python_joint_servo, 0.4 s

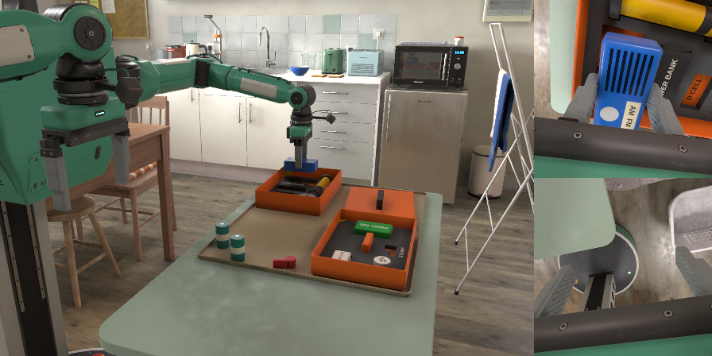R joints 112 60 -92 126 -71 97 -112, 431 -253 291, 0 0 -100, 0 -100 0, 110. L joints 84 92 -94 97 89 -80 9, 445 639 89, 1 -1 -100, 7 -100 1, 51. Torso joints 584. Base. Camera 895 -741 510, -36 88 -31, 92 38 0
right.servo_j([1.957, 1.047, -1.597, 2.208, -1.231, 1.701, -1.961])
right.gripper.move(0.110)
left.servo_j([1.471, 1.606, -1.641, 1.691, 1.559, -1.389, 0.158])
left.gripper.move(0.051)
torso.move(0.584)
base.move(0.000, 0.000, 0.000)

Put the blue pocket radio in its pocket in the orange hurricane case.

left.servo_j([1.457, 1.607, -1.648, 1.671, 1.551, -1.365, 0.094])
left.gripper.move(0.047)
